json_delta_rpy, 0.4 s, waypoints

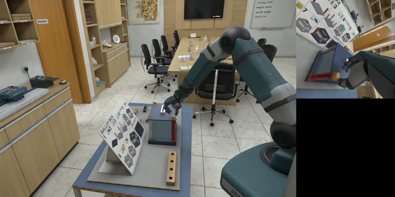R 679 21 242, 14 -29 -95, 90 43 0, 31, tips 15 23 124, 21 70 126, 4 70 125. Base. Camera -196 587 807, 83 -39 -41, -44 -90 -4

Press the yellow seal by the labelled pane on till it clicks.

{"arm": {"position": {"x": 8.1, "y": -1.7, "z": -2.0}, "rotation": {"roll": 5.7, "pitch": 1.7, "yaw": -7.8}, "grip": 0.32, "thumb": {"thumb_x": 0.1, "thumb_y": 0.1, "thumb_z": 0.0}, "index": {"index_x": 0.0, "index_y": 0.6, "index_z": -0.5}, "middle": {"middle_x": 0.0, "middle_y": -0.2, "middle_z": -0.1}}, "base": {"forward": 0.7, "left": 0.0, "turn_left": 0.0}}
